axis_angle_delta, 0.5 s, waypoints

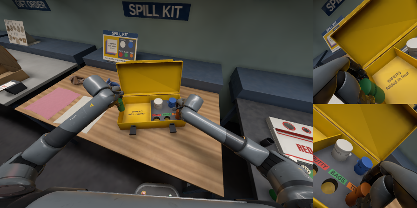R 576 -129 109, 0 -1 -100, 99 12 0, 25, tips 17 23 124, 25 66 125, 6 64 125, -14 43 56. L 549 251 216, 0 1 -100, -100 -9 0, 34, tips 17 -19 124, 26 -70 125, 6 -69 125, -14 -42 57. Base. Head 3 48. Camera 129 4 669, 67 3 -74, 5 -100 0

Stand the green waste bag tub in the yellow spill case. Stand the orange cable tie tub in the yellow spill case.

right position: 0.0 0.0 -2.2; rotation: 0.95 -0.22 -0.22 0.1; gripper: 1.0; thumb: 0.3 2.5 -0.7; index: -0.1 -1.3 -0.4; middle: 0.0 -1.0 -0.4; ring: 0.0 0.0 0.0
left position: 0.0 0.0 0.0; gripper: 1.9; thumb: 0.3 -2.5 -0.6; index: -0.1 1.3 -0.3; middle: 0.0 1.1 -0.3; ring: 0.0 0.1 0.0
base: 0.0 0.0 0.0
